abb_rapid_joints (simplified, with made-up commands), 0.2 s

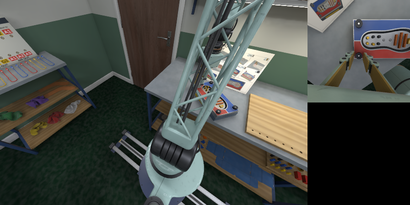R joints 84 19 128 0 32 54, 85 -544 86, 0 0 -100, -66 76 0, 38. Torso joints 21. Base. Camera 23 147 595, 36 -52 -77, -83 -56 0
MoveAbsJ [84.3,19.3,128.3,0.4,32.5,54.4], v10, fine, tool0;
g_MoveTo 38.1;
Set_torso [20.5];
Set_base [0.0,0.0,0.0];

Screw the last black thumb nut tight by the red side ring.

MoveAbsJ [84.3,19.3,128.2,0.3,32.6,34.4], v10, fine, tool0;
